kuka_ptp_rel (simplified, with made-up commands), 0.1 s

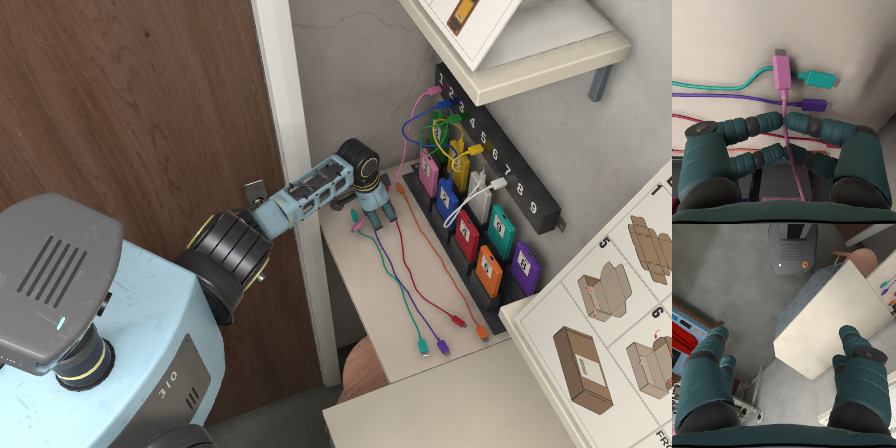R joints 150 29 -103 96 144 -103 -23, 330 -81 565, 0 0 -100, 0 100 0, 112, tips 19 -66 131, 19 66 131, -19 66 131, -19 -66 131. L joints -31 23 72 77 38 -77 -108, 63 701 23, 11 18 -98, -80 60 2, 0, tips 19 8 108, 19 -8 108, -19 -7 108, -19 7 108. Torso joints 850. Base. Camera 502 -124 1240, -34 50 -80, 87 49 -6

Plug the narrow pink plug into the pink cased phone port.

L: GRIP(28.2)
L: SET_thumb({thumb_x 0.0, thumb_y 2.0, thumb_z 0.3})
L: SET_index({index_x 0.0, index_y -2.3, index_z 0.4})
L: SET_middle({middle_x 0.0, middle_y -1.3, middle_z 0.2})
